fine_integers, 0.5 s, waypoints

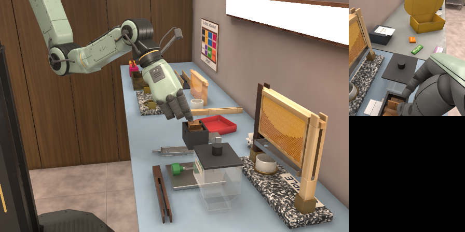R 482 -473 1014, 49 10 -86, -14 -97 -19, 3, tips 20 40 148, 21 72 149, 8 52 88, -13 49 78. Camera 220 -1284 1348, 25 89 -37, 96 -27 -1
48226,-47289,101409,-28809,2757,-7448,262,1950,4040,14779,2127,7194,14937,768,5230,8812,-1323,4857,7824

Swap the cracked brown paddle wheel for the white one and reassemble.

48238,-47285,101400,-28800,2746,-7445,881,1970,3601,14833,2027,7594,15037,763,5221,9006,-1321,4847,8013
